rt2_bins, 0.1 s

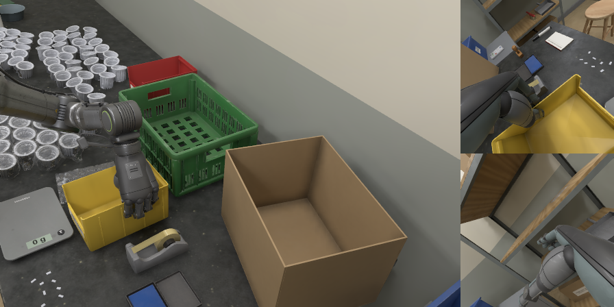R 661 -507 158, 91 41 -9, 42 -91 4, 114, tips 18 -13 147, 25 124 148, 5 125 149, -15 125 145, -33 123 122. L 378 370 100, -17 15 -97, -62 76 22, 0, tips 18 -48 147, 25 -64 149, 5 -62 148, -15 -59 145, -33 -62 130. Camera 719 -308 875, -10 78 -62, 98 18 6

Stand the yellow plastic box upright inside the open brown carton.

0 128 128 128 128 128 128 0 128 128 128 128 128 128 128 128 128 128 128 128 128 128 128 129 128 138 127 130 128 255 128 128 128 128 128 128 128 128 128 128 128 128 128 128 128
